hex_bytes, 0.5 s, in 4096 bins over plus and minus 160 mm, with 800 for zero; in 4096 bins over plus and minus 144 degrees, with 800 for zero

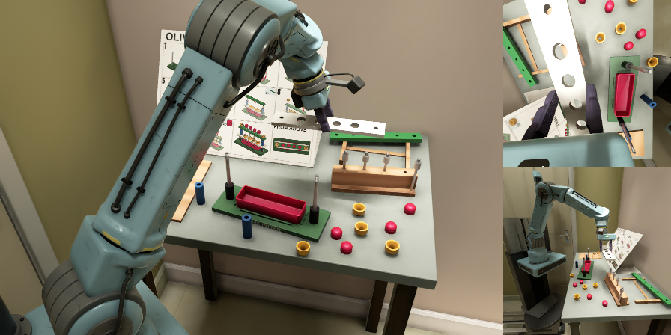R 136 542 829, 34 94 -9, -26 1 -96, 43. Base. Camera 736, -2 62 79, 100 3 0

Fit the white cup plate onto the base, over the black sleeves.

415C3376D7DA7FB85E7B2800800800
